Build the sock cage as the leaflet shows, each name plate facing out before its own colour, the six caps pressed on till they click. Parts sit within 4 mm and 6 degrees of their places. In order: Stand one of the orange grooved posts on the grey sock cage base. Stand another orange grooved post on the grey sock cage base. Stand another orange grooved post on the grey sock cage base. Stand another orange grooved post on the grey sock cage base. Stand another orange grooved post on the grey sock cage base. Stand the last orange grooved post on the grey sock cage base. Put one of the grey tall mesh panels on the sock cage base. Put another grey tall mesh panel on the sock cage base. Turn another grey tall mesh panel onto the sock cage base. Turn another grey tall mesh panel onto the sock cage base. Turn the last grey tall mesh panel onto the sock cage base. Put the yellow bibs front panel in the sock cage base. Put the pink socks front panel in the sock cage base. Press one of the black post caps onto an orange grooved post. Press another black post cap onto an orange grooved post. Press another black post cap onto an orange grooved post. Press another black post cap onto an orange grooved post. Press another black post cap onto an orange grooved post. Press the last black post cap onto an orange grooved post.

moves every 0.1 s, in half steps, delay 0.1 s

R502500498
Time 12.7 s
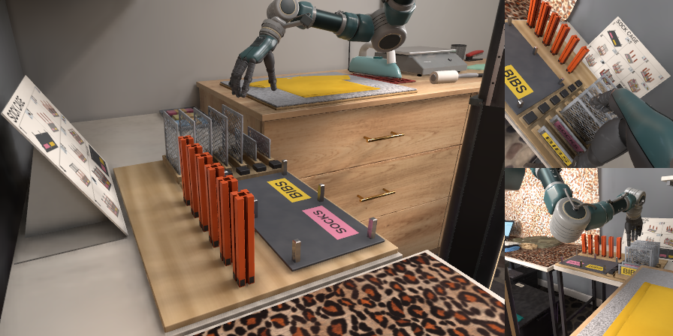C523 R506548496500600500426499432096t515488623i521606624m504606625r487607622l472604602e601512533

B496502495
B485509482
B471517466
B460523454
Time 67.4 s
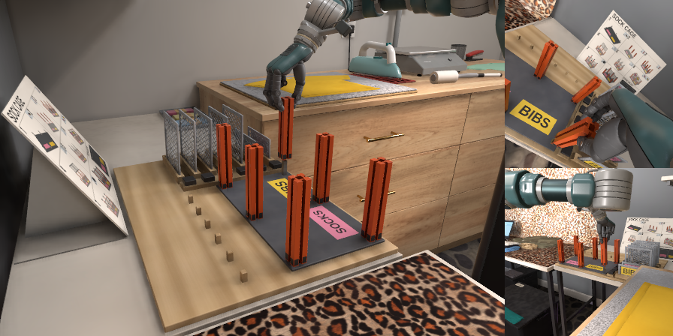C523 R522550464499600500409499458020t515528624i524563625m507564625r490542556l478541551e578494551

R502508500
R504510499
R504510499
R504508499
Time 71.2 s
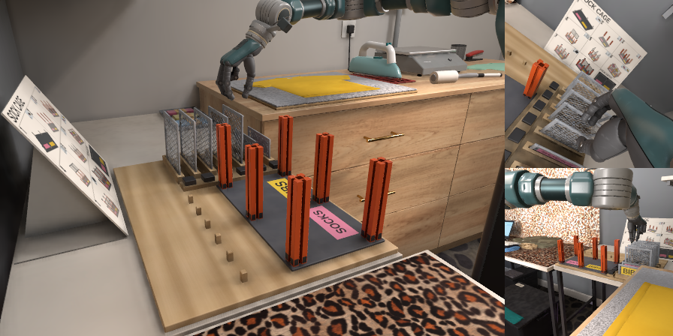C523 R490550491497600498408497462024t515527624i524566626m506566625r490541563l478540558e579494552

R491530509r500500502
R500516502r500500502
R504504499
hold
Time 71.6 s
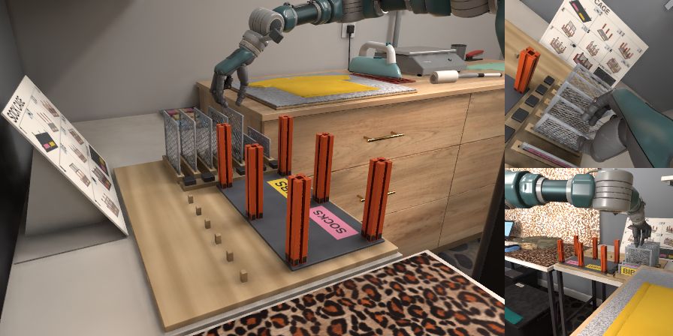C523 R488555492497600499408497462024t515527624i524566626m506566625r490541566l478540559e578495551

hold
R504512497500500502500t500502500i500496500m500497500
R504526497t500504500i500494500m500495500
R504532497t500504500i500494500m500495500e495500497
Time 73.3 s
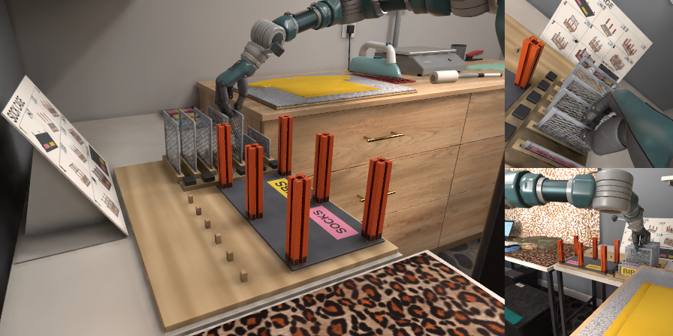C523 R488560492496600499408496462000t515539623i523551625m507552624r490541562l479540556e579495551

R509428493r500500497l500500498
R508410487502500498500
R510398483m498480488r500501497l500501498
R511396478502500498500
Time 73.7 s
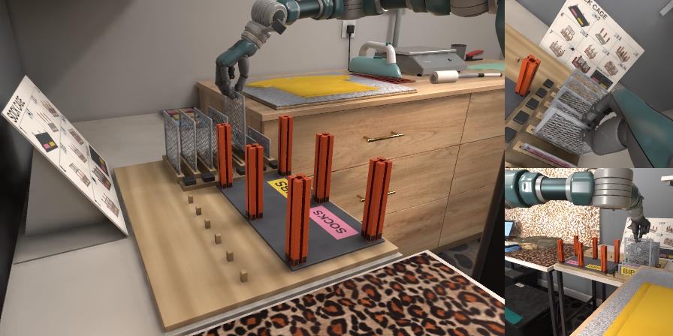C523 R490543491497600499407497462000t515539623i523551625m506552624r491540559l479540554e579492552

R513398474
R513404460501500496500r499501498l500501498
R512414440
R509438420502500500500e456500456
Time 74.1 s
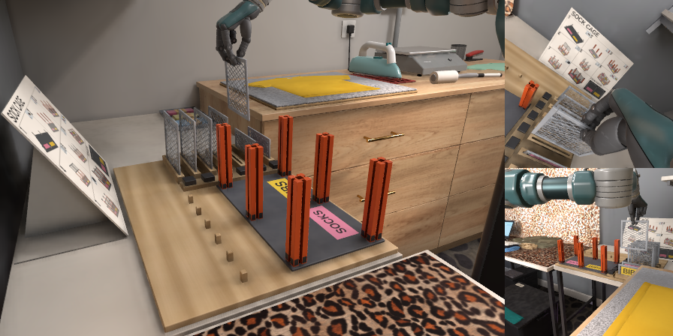C523 R492522484499600500407500462000t515539623i523551625m506552625r490542557l478541551e573492547

R509460406501500504500e457496453
R510478398501500506500
R510490394501500506500
R509496392501500506500
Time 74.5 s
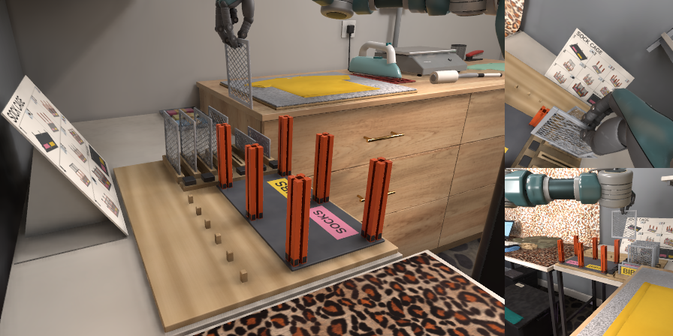C523 R494515463497600501407497462000t515539623i523551625m506552625r490542556l478542551e563492534

R510498396501500506500
R508498400501500506500
R510498408501500506500
R509502422
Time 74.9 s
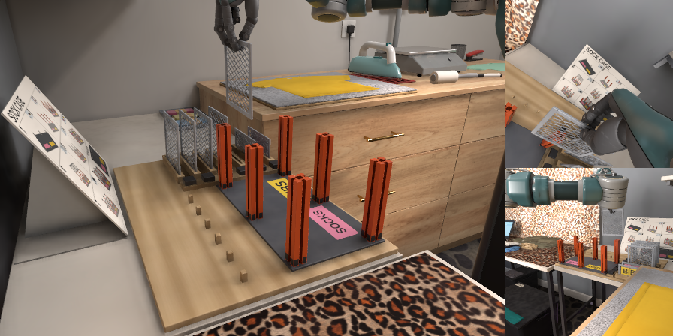C523 R495514440493600502408494462000t515539623i523551625m506552625r490542556l478542551e555493519

R506508441500500502500
R505516461
R505522475
R504514487
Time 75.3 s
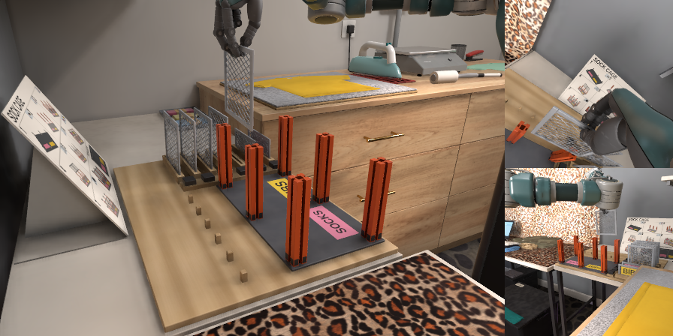C523 R495517429491600502408493462000t515539623i523551625m506552625r490542556l478542551e553495511

R503504495
hold
hold
R502498500
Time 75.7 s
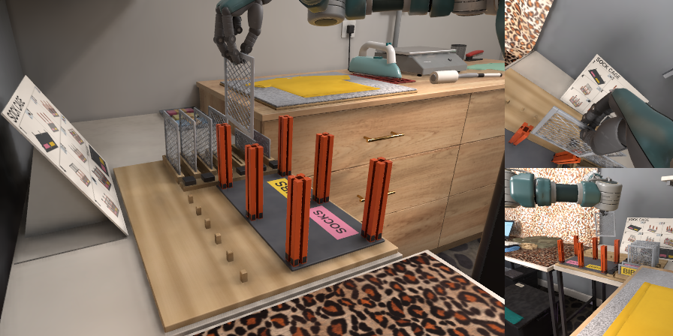C523 R496519428491600502408493462000t515539623i523551625m506552625r490542556l478542551e553495511

R500502498500498500500e500496502
R499506496
R499506496498498500500
R499508496
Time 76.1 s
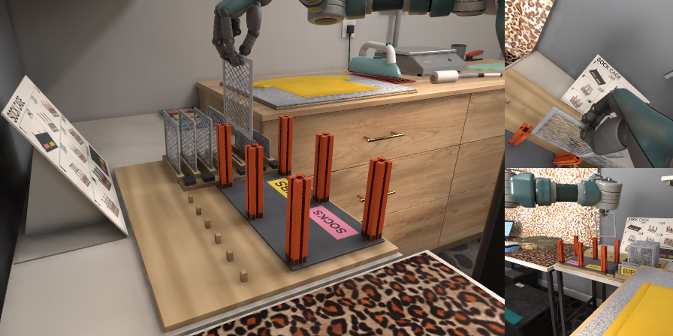C523 R495520427491600501408493461000t515539623i523551625m506552625r490542556l478542551e553495511

R502508500
R504508499
R505504495
R505504493
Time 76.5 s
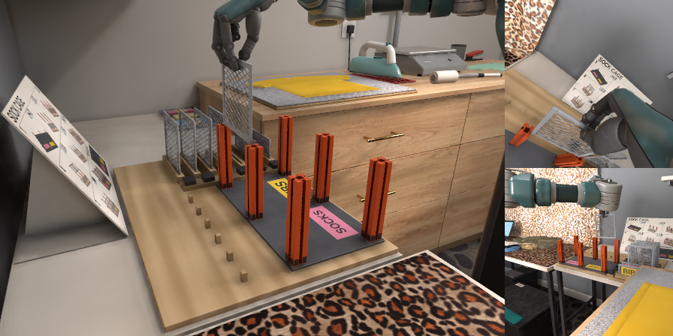C523 R495522427491600501408492461000t515539623i523551625m506552625r490542556l478542551e553496511

R505506495
R504508499
R504510499
R502508500
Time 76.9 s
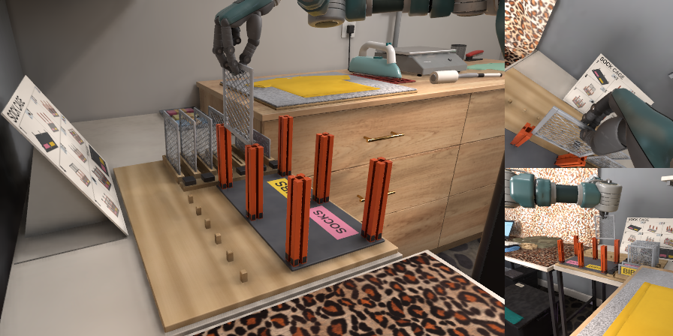C523 R495524426491600501408493461000t515539623i523551625m506552625r490542556l478542551e553497511

hold
Rt506540475i493475486r500501500
hold
hold
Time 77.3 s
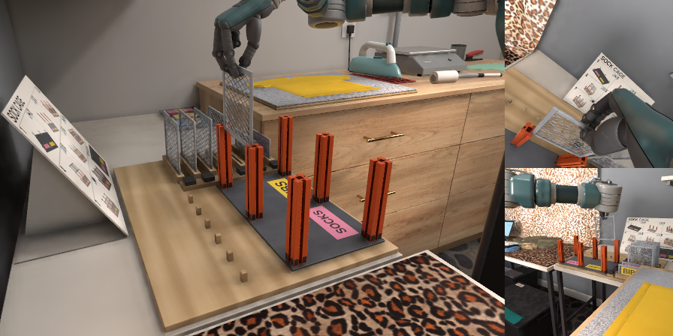C523 R495525426491600501408493461000t515539623i524551625m506552625r490543556l478542551e553497511

R503508504498500500500
R501522510494500499500
R502538512492500497500
R501550510492500499500
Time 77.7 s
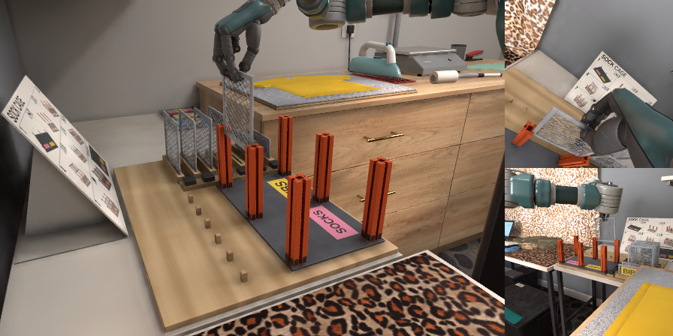C523 R495529428493600497408492461000t515539623i524551625m506552625r490543556l478542551e554499514

R503568506
R504582501
R504588497500498500500e506526503
R502584498
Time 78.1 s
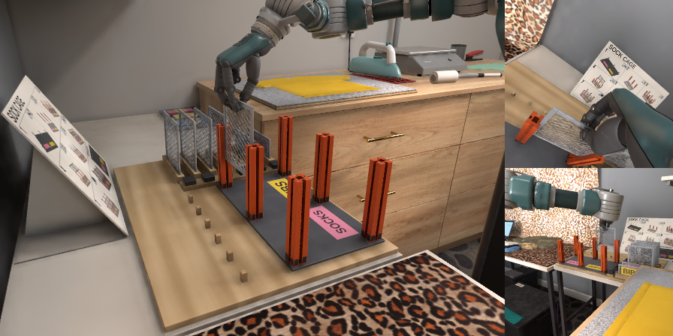C523 R495547428493600495408491461000t515539623i524551625m506552625r490543556l478542551e556505516

R502566500500500500500
R504548501m499481488
R504530499
R504522499
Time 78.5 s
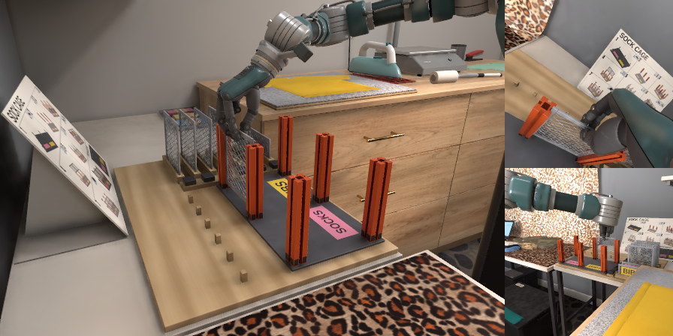C523 R495559428493600495408492461000t515539623i524551625m505552625r490543556l478542551e557510516

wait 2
R502498500
hold
Rt504532484i494481490m500486492
R504496499t501512496i498493497m500495497
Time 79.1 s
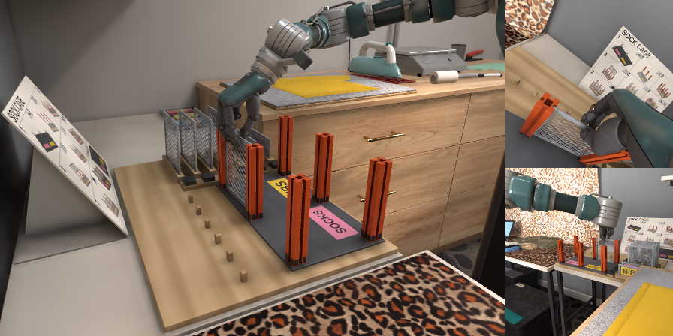C523 R494560429493600495408492461000t515539623i524551625m505552625r490543556l478542551e557510516

Rt500499500i500501500m501500500
R502494500i500502500m501501500
R502492500t500499500i500502500m500502500
R502480500t500499500i499502500m500502500
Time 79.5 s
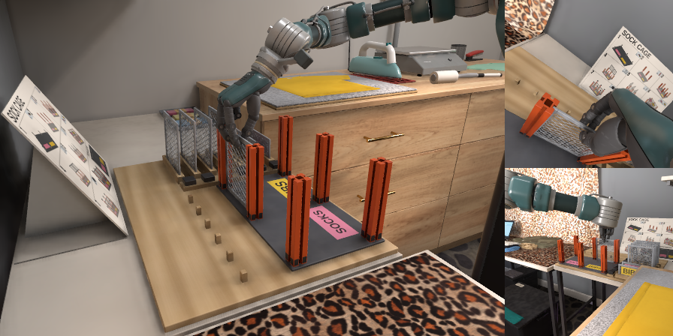C523 R494560429493600495408492461002t515536624i524553626m505554625r490543556l478542551e557510516

R503464504t500495500i500507500m500506500r500499501l500499501
R497448521t500490500i500513500m500511500r500497503
R492442544t500492500i500511500m501510500r500498506l500499504
R485460571502500498500r500499504
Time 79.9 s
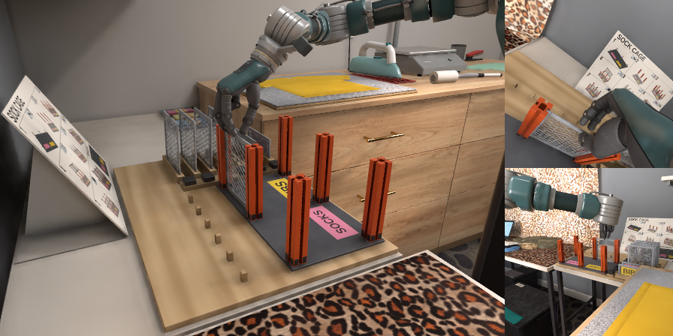C523 R494551432493600495408491461018t515530624i524563626m505562625r490540558l478541552e557506520

R478482592502502498500r500500503l501499506
R475496600502502498500r500500502e526478557
R475496600r500500502l501499504e528476555
R477496598502500498500r500500502l500500502
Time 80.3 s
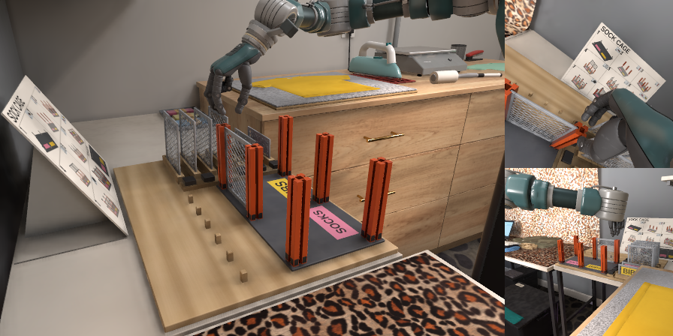C523 R488548452494600497408493462024t515527624i524566626m506566625r490540563l479539558e563501533

R477496600r500500502
R477496600502502498500r500500502
R477498598r500500502
R478510592502502500500
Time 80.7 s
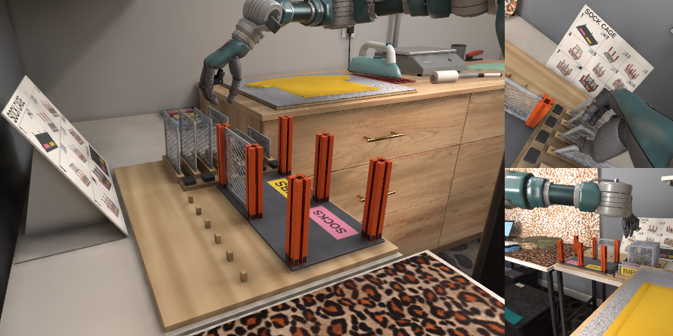C523 R483547474496600498408495462024t515527624i524566626m506566625r490540565l478539559e569498542

R483524581
R491530550502500500500
R498532518
R502520502
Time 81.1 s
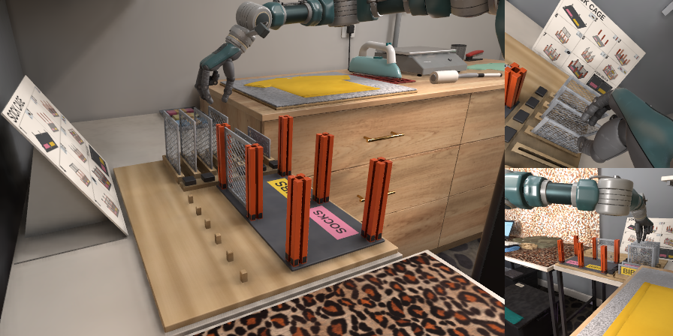C523 R479553488496600499407496462024t515527624i524566626m506566625r490540566l478539559e572498544

hold
hold
hold
hold
R502512498t500504500i500494500m500495500
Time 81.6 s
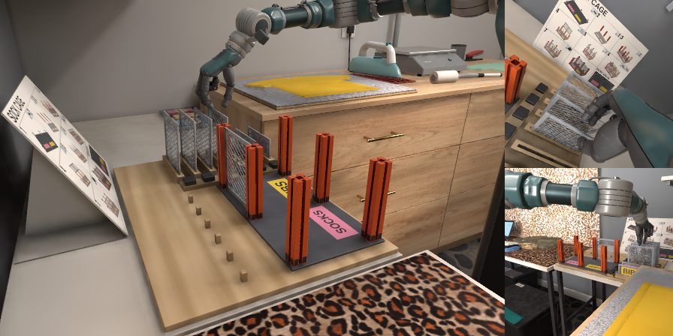C523 R479554488496600499407496463024t515527624i524566626m506566625r490540566l478539559e572499544

R501526496
R501532496i500494499m500495500
R504530497t500503500i500494499m500495500
R504518497t500503500i500495500m500495500
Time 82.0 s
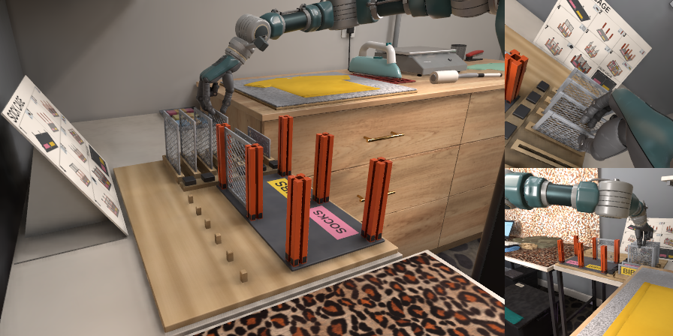C523 R479560488496600499407496463015t515531624i524560625m506561625r490540566l478539559e571500543

Rt500503500m500495500
Rt500503500i500496500m500495500
Rt500503500i500495500m500495500
Rt500504500i500495500m500495500
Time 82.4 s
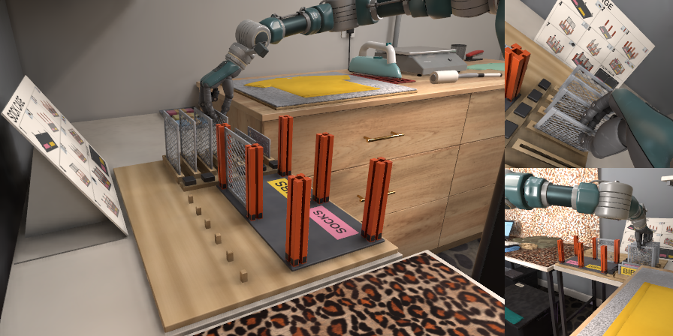C523 R479562488496600499407496463005t515534624i524555625m506554625r490540566l478539559e571501543

Rt500504500
Rt501507498i499496498m500496498
Rt503525489i497488494m499488492r500500498l501500498
R504496501t506539478i494481490m498481487r500500497
